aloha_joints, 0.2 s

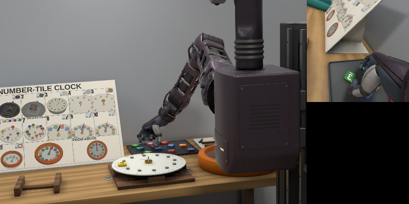R joints 19 112 -89 76 38 29 99, 220 -653 809, 16 21 -96, 79 -62 0, 18, tips 14 18 91, 14 60 92, 5 36 62, -9 33 56, -18 33 50. Torso joints 562. Base. Camera 391 1105 1276, -11 -98 -17, -99 12 -4
[0.332, 1.963, -1.553, 1.326, 0.670, 0.511, 1.720, 0.22, 0.014, 0.018, 0.091, 0.014, 0.060, 0.092, 0.005, 0.036, 0.062, -0.009, 0.033, 0.056, -0.018, 0.033, 0.050, 0.562, 0.000, 0.000, 0.000]

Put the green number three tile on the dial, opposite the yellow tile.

[0.336, 1.960, -1.541, 1.355, 0.671, 0.473, 1.708, 0.22, 0.014, 0.017, 0.091, 0.014, 0.060, 0.092, 0.005, 0.036, 0.062, -0.009, 0.033, 0.056, -0.017, 0.033, 0.050, 0.562, 0.000, 0.000, 0.000]
